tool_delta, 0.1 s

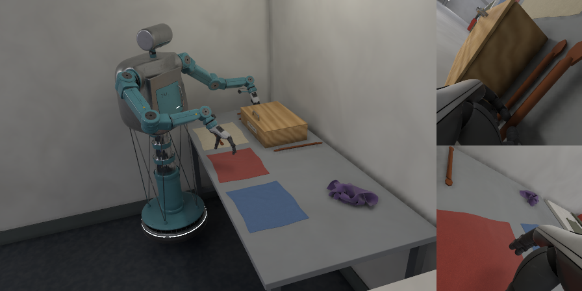R -37 864 1696, 0 100 0, 83 0 -55, 96, tips 15 -12 123, 21 106 124, 4 106 125. L 204 944 2420, 17 98 5, -28 0 96, 4, tips 18 -33 106, 18 -60 108, 7 -44 67. Base. Camera 963, -4 44 90, 100 8 0

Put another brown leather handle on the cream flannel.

R500500500 L499500492500500500498t500499499i500502499m500500500
